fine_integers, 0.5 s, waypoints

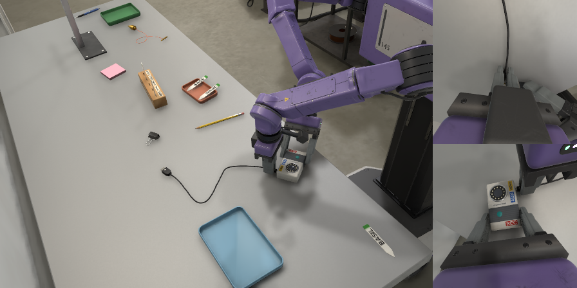R 509 38 21, 52 42 -74, 62 -79 -1, 64. L 593 34 20, 0 1 -100, -79 -62 -1, 10. Camera 979 678 862, -25 -67 -70, -89 44 -11
50874,3832,2118,-25751,-8879,-9879,6371,59346,3377,1981,-28133,13725,16,970

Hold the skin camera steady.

51445,3361,2089,-26126,-8375,-10032,5194,58759,4223,1878,-28020,13723,355,0
